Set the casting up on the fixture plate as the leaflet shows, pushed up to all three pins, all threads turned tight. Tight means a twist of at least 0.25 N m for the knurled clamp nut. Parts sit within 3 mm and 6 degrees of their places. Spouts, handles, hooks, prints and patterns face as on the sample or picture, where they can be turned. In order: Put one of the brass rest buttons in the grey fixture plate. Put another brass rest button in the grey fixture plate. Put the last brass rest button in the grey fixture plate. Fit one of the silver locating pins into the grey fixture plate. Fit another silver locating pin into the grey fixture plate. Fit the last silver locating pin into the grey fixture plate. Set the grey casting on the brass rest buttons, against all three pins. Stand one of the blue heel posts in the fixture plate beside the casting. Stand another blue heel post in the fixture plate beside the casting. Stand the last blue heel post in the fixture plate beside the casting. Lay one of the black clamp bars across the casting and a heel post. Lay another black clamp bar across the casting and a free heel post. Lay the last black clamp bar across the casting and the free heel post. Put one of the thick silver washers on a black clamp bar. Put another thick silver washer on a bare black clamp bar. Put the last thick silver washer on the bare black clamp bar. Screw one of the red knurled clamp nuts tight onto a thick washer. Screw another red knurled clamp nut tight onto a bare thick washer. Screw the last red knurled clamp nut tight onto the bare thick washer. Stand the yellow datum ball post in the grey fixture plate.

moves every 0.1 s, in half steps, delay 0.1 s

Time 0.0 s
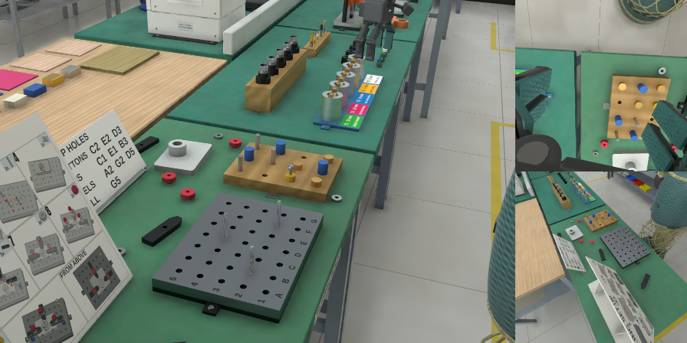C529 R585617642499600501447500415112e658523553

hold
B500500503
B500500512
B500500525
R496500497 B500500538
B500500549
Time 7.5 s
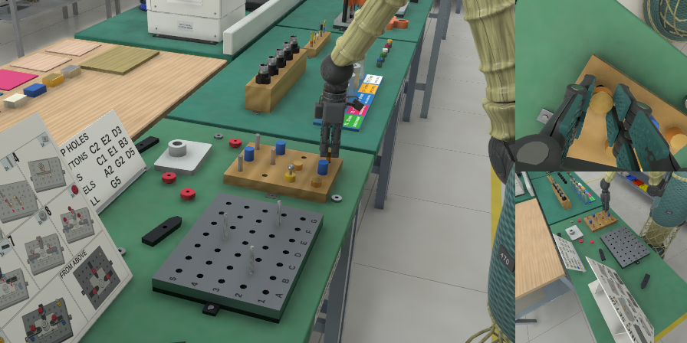C529 R559681629500600500496500400025e609528575

R492464485
R487468478
R484470471
R481474467
R478478460
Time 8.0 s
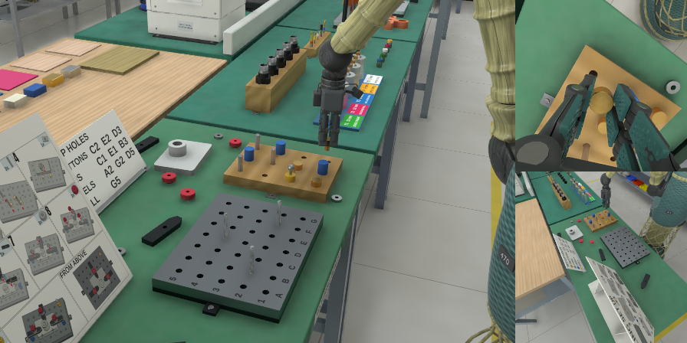C529 R557671624500600500496500400025e613525565

R473480451
R470480445
R467484440
R466488436
R460490431
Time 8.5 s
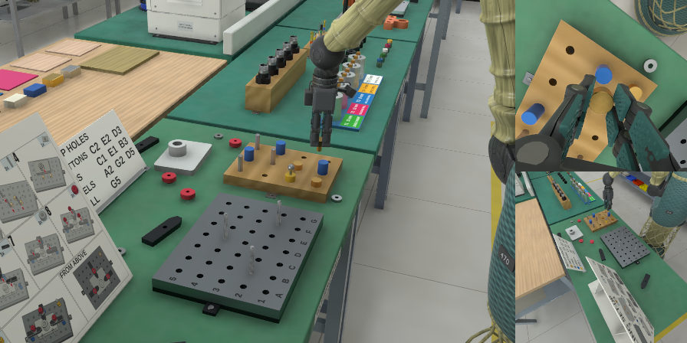C529 R549666611500600500496500400025e614524553

R458492422e489508442
R453494412
R448496405
R445498402
R446502404
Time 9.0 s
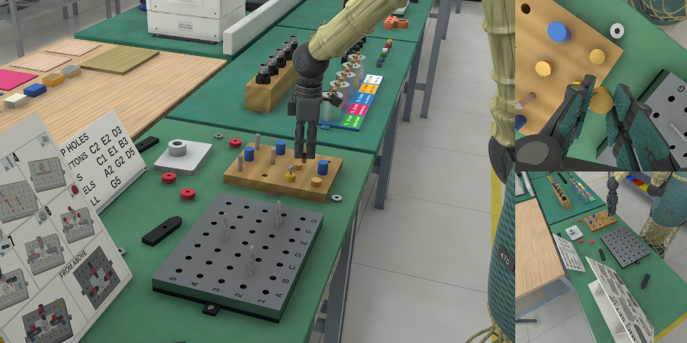C529 R537664589500600500496500400025e611527536

R445502402e483520439
R445502402
R447504402500500500500
R448506407e487516468
R453506416e488508498
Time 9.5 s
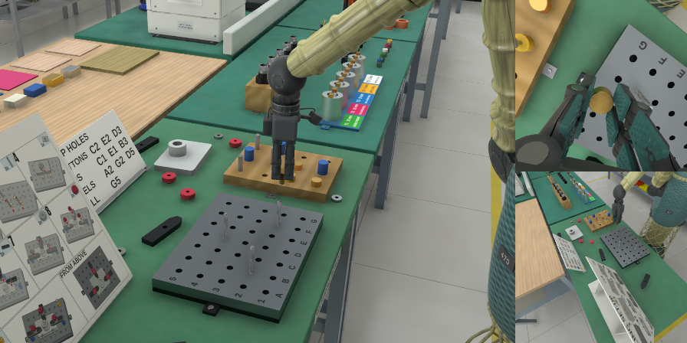C529 R522665562500600501496501400025e606533519

R455508424e485502518
R459510429e482506509
R462514433e479508507
R467516440e476508510
R470518447e475512502
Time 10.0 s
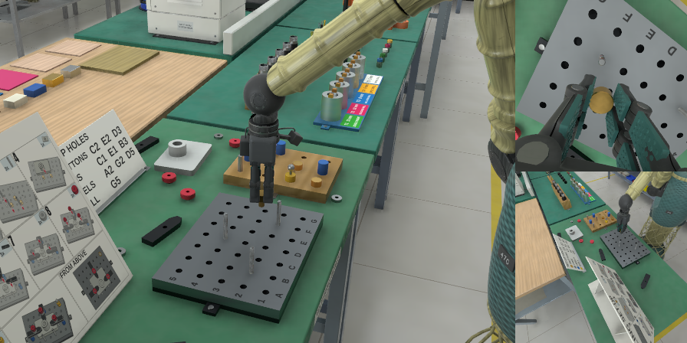C529 R510668541500600500496500400025e602535518

R475522455e475514504
R478526460e473512514
R483528469e474512510
R487528478
R492528487
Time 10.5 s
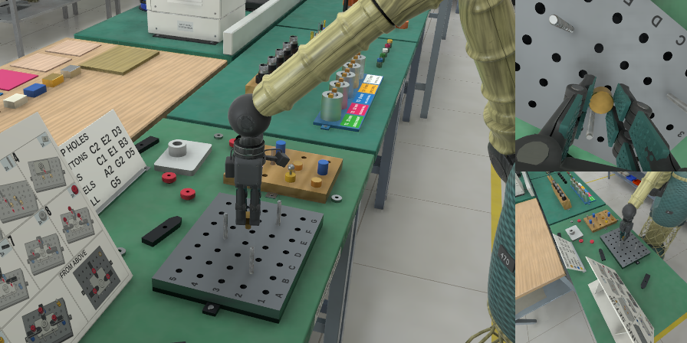C529 R503674529500600500496500400025e595539520

R495526491
R499514496
hold
R502498500
hold
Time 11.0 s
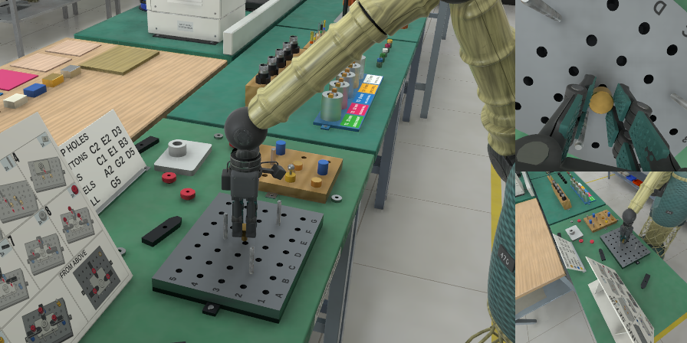C529 R502680527500600500496500400025e591541519

hold
R502500498
R505500497
R505502497
hold
R500506500
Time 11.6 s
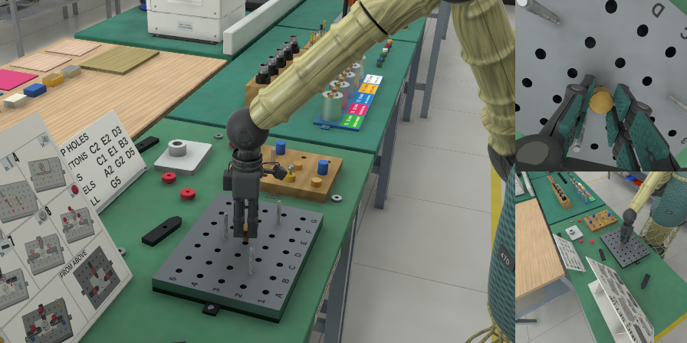C529 R503680527500600500496500400025e591541519

R500510500
R500510500
R500510500
R500510500
R502512500
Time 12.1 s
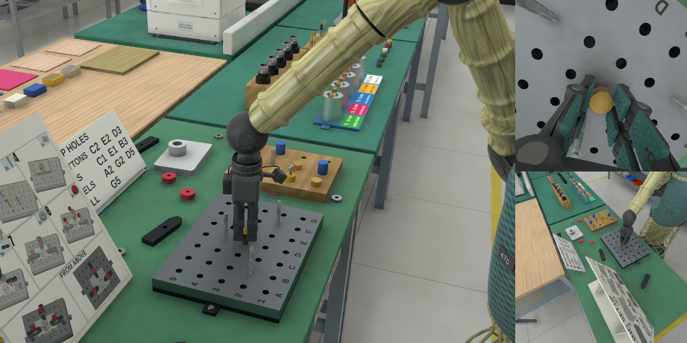C529 R503682527500600500496500400025e590542519

R502510500
R502510500
R502510500
R502510500
hold
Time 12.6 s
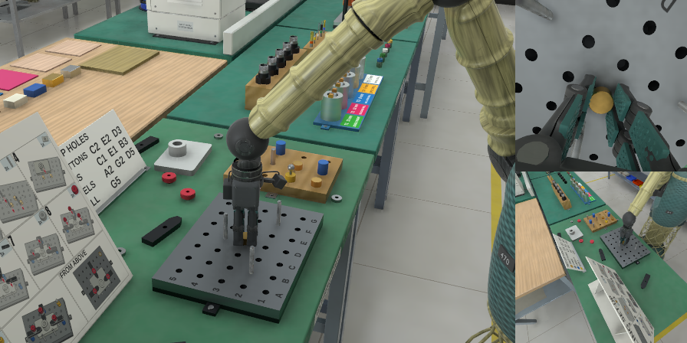C529 R503686527499600500496500400025e588543519

hold
R502502500500500498511
hold
R500500500
hold
